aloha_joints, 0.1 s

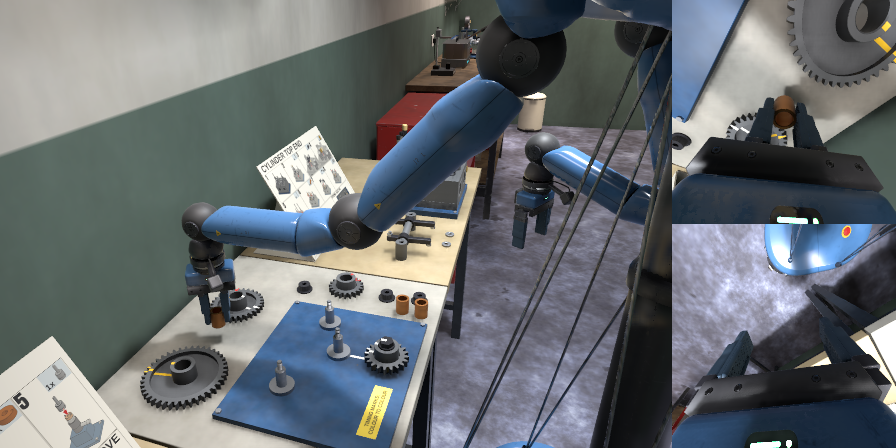R joints 0 -29 137 0 -109 0, 251 -214 107, 0 0 -100, 0 100 0, 94. L joints 30 34 55 0 -89 -60, 559 494 59, 1 0 -100, 50 87 0, 29. Torso joints 756. Base. Camera -303 866 697, 70 -57 -43, -65 -76 -4
[0.529, 0.600, 0.965, 0.005, -1.561, -1.053, 0.31, -0.007, -0.501, 2.400, 0.000, -1.899, 0.007, 1.00, 0.756, 0.000, 0.000, 0.000]

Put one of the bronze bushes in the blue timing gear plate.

[0.565, 0.471, 1.230, -0.002, -1.702, -1.090, 0.20, -0.006, -0.501, 2.399, 0.000, -1.898, 0.006, 1.00, 0.756, 0.000, 0.000, 0.000]
